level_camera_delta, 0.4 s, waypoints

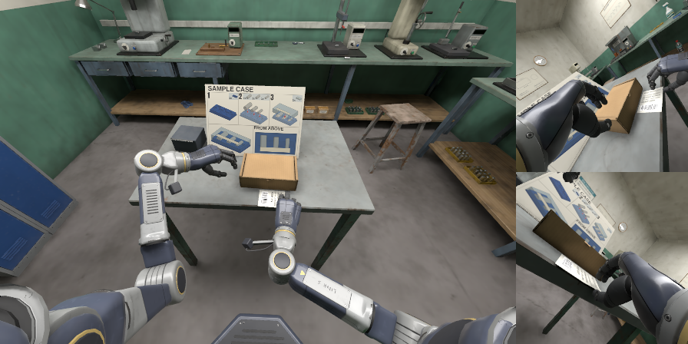R 96 577 383, 21 68 70, 7 -73 68, 22, tips 15 27 124, 24 64 125, 7 64 125, -10 41 66, -21 39 59. L -101 467 452, 51 82 27, -72 57 -38, 30, tips 15 -24 124, 24 -69 125, 7 -69 125, -10 -41 66, -21 -39 59. Base. Camera 594, 0 73 69, 100 0 0

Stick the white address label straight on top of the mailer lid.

R501490506499500500497t500504500i500500500m500500500r500500500l500500500 L500500500500500500501t500500500i499500500m500500500r500500500l500500500 B500500500
